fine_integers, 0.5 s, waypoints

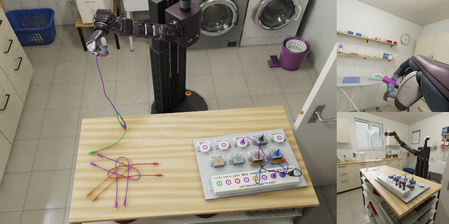R 282 -708 601, 71 -30 -63, 13 -83 55, 1, tips 16 29 90, 15 47 91, 6 38 53, -9 36 47, -19 36 43. Base. Camera 1147 -1126 1427, -46 40 -79, 68 73 -3
28240,-70817,60070,24291,4671,9751,55,1604,2950,8989,1547,4738,9122,561,3793,5265,-895,3610,4695,-1875,3567,4288,0,0,0

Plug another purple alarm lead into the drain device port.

28513,-70524,60270,24292,4673,9744,0,1810,4520,8144,1880,3250,8174,562,3796,5257,-861,3587,4705,-1842,3562,4309,27,2,2
